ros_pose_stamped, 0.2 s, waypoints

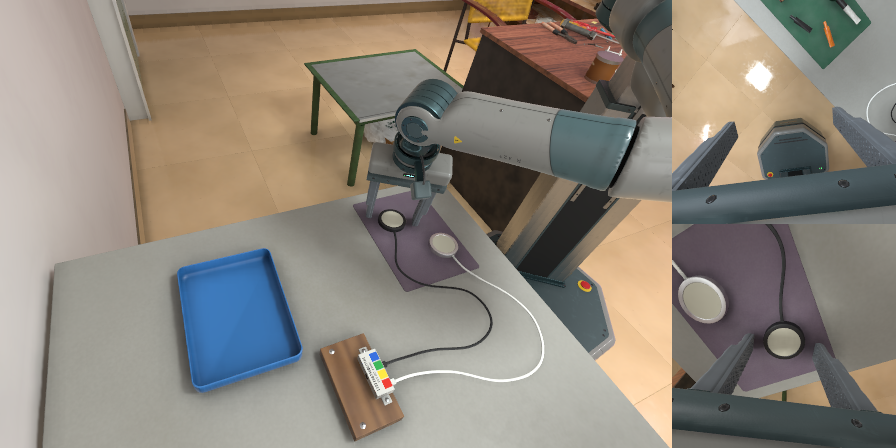R 362 -556 20, -21 -1 -98, 8 -100 0, 80. L 672 -22 313, 0 0 -100, 0 -100 0, 128. Camera 900 -586 542, -67 -10 -74, -24 97 9
right_pose: {position: {x: 0.3624, y: -0.5560, z: 0.0196}, orientation: {x: 0.994, y: 0.040, z: -0.104, w: 0.003}}
right_gripper: {position: 0.0796}
left_pose: {position: {x: 0.6720, y: -0.0219, z: 0.3127}, orientation: {x: -1.000, y: -0.001, z: 0.001, w: 0.001}}
left_gripper: {position: 0.1280}

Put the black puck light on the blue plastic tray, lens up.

right_pose: {position: {x: 0.3626, y: -0.5562, z: 0.0173}, orientation: {x: 0.994, y: 0.040, z: -0.103, w: 0.003}}
left_pose: {position: {x: 0.6719, y: -0.0217, z: 0.3128}, orientation: {x: -1.000, y: 0.000, z: 0.000, w: 0.000}}
